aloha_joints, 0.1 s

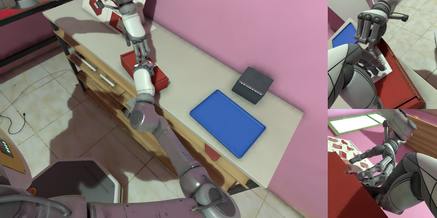R joints 43 45 -76 102 -81 -42 107, 613 -4 848, 88 35 -34, 8 58 81, 0, tips 17 44 134, 18 54 135, 7 49 68, -11 47 60. L joints 64 45 -52 97 99 -78 -44, 631 105 853, 4 10 -99, 23 97 10, 83, tips 11 -2 133, 25 -100 135, 6 -101 135, -12 -101 131. Torso joints 616. Base. Camera 230 -359 1372, 45 30 -84, 66 -75 9
[1.124, 0.785, -0.911, 1.695, 1.723, -1.361, -0.769, 0.80, 0.011, -0.002, 0.133, 0.025, -0.100, 0.135, 0.006, -0.101, 0.135, -0.012, -0.101, 0.131, 0.753, 0.786, -1.331, 1.780, -1.415, -0.726, 1.865, 0.00, 0.017, 0.044, 0.134, 0.018, 0.054, 0.135, 0.007, 0.049, 0.068, -0.011, 0.047, 0.060, 0.616, 0.000, 0.000, 0.000]

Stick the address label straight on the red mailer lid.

[1.113, 0.778, -0.917, 1.691, 1.711, -1.352, -0.774, 0.80, 0.011, -0.002, 0.133, 0.025, -0.101, 0.135, 0.007, -0.101, 0.135, -0.012, -0.102, 0.131, 0.753, 0.786, -1.331, 1.780, -1.415, -0.726, 1.865, 0.00, 0.019, 0.072, 0.120, 0.024, 0.024, 0.119, 0.007, 0.048, 0.068, -0.011, 0.047, 0.060, 0.616, 0.000, 0.000, 0.000]
